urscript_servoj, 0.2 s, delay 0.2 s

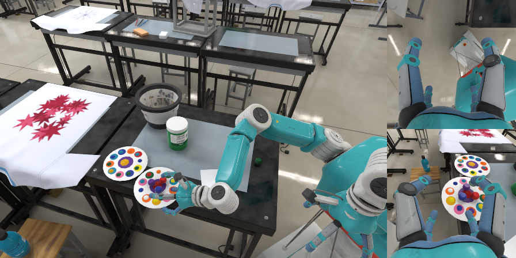R joints 117 57 -105 82 -127 87 55, 686 -388 900, 55 -70 -46, -78 -23 -59, 94, tips 0 -55 123, 52 0 123, 0 52 123, -52 0 123. L joints 145 25 -82 58 -49 107 -21, 417 -34 1050, 0 0 -100, 0 -100 0, 126, tips 0 73 123, 73 0 123, 0 -73 123, -73 0 123. Torso joints 203. Camera 803 6 1563, -35 -64 -68, -88 47 1
servoj([2.0480, 0.9937, -1.8244, 1.4377, -2.2135, 1.5255, 0.9609]) # right
rq_move(65) # right
set_thumb([0.000, -0.055, 0.123]) # right
set_index([0.052, 0.000, 0.123]) # right
set_middle([0.000, 0.052, 0.123]) # right
set_ring([-0.052, 0.000, 0.123]) # right
servoj([2.5234, 0.4416, -1.4250, 1.0041, -0.8520, 1.8678, -0.3613]) # left
rq_move(0) # left
set_thumb([0.000, 0.073, 0.123]) # left
set_index([0.073, 0.000, 0.123]) # left
set_middle([0.000, -0.073, 0.123]) # left
set_ring([-0.073, 0.000, 0.123]) # left
set_torso([0.203])

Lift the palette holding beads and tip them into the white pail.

servoj([1.9871, 0.7233, -1.8629, 1.1343, -2.2545, 1.7055, 1.1126]) # right
rq_move(99) # right
set_thumb([0.000, -0.045, 0.123]) # right
set_index([0.044, 0.000, 0.123]) # right
set_middle([0.000, 0.044, 0.123]) # right
set_ring([-0.043, 0.000, 0.123]) # right
servoj([2.5231, 0.4410, -1.4251, 1.0030, -0.8520, 1.8678, -0.3617]) # left
